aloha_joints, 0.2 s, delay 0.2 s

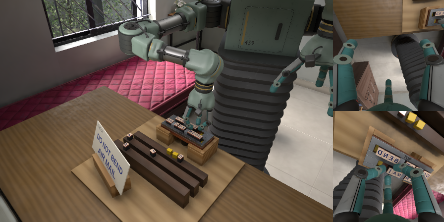R joints 84 41 -97 125 -136 105 -11, 400 -176 120, 4 -5 -100, -45 -89 3, 23, tips 0 -15 147, 18 11 148, -21 10 149. L joints 115 29 -97 102 -103 111 -54, 462 111 344, 0 0 -100, 0 -100 0, 142, tips 0 82 147, 71 -41 147, -71 -41 147. Torso joints 404. Base. Camera 1075 -83 659, -78 -24 -58, -30 95 0
[2.009, 0.503, -1.692, 1.780, -1.805, 1.930, -0.938, 1.00, 0.000, 0.082, 0.147, 0.071, -0.041, 0.147, -0.071, -0.041, 0.147, 1.464, 0.717, -1.694, 2.186, -2.370, 1.829, -0.198, 0.16, 0.000, -0.015, 0.147, 0.018, 0.011, 0.148, -0.021, 0.010, 0.149, 0.404, 0.000, 0.000, 0.000]

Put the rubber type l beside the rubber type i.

[2.009, 0.502, -1.692, 1.779, -1.805, 1.930, -0.938, 1.00, 0.000, 0.082, 0.147, 0.071, -0.041, 0.147, -0.071, -0.041, 0.147, 1.438, 0.783, -1.590, 2.012, -2.326, 1.880, 0.052, 0.17, 0.000, -0.015, 0.147, 0.019, 0.010, 0.148, -0.021, 0.011, 0.148, 0.404, 0.000, 0.000, 0.000]
